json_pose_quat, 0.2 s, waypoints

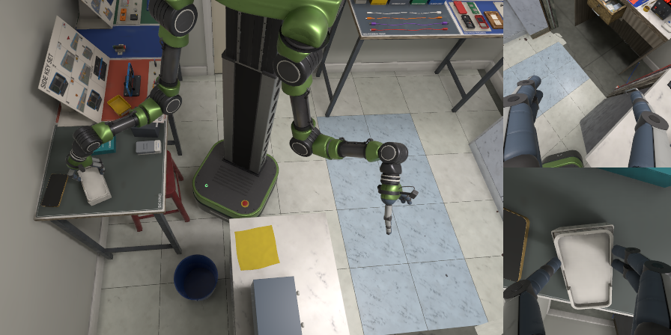R 555 -419 48, 1 -1 -100, -80 60 -1, 74, tips 0 -47 146, 12 43 147, -12 44 147. L 253 738 247, 20 61 -77, 97 -23 7, 126, tips 0 75 145, 12 -74 147, -12 -74 147. Base. Camera 856 377 1332, -44 -14 -89, -43 90 6
{"right": {"position": [0.555, -0.419, 0.048], "rotation": [0.001, -0.450, 0.893, -0.004], "gripper": 0.074, "thumb": [0.000, -0.047, 0.146], "index": [0.012, 0.043, 0.147], "middle": [-0.012, 0.044, 0.147]}, "left": {"position": [0.253, 0.738, 0.247], "rotation": [0.185, -0.729, -0.593, -0.287], "gripper": 0.126, "thumb": [0.000, 0.075, 0.145], "index": [0.012, -0.074, 0.147], "middle": [-0.012, -0.074, 0.147]}, "base": [0.000, 0.000, 0.000]}

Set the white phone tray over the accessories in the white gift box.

{"right": {"position": [0.555, -0.420, 0.047], "rotation": [-0.001, -0.450, 0.893, -0.002], "gripper": 0.059, "thumb": [0.000, -0.040, 0.145], "index": [0.012, 0.036, 0.147], "middle": [-0.012, 0.038, 0.147]}, "left": {"position": [0.252, 0.739, 0.247]}}
